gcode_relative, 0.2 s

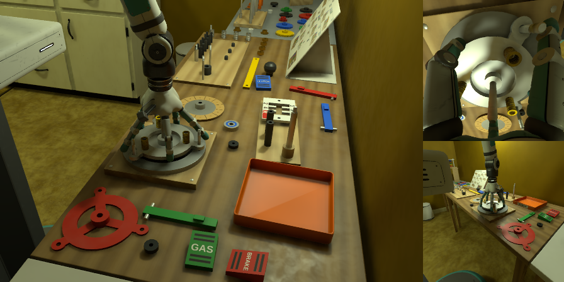R 457 148 57, 0 0 -100, -53 85 0, 152, tips 0 -84 147, 106 -34 136, 49 68 148, -50 68 147, -106 -35 135. Camera 787 -616 613, -21 80 -56, 96 27 2

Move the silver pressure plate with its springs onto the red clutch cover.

G91 G1 X-0.1 Y-0.2 Z23.1 A0.0 B0.0 C0.0 S137.4
M100 (index) -3.9 1.2 3.3
M100 (little) 3.7 0.9 3.0
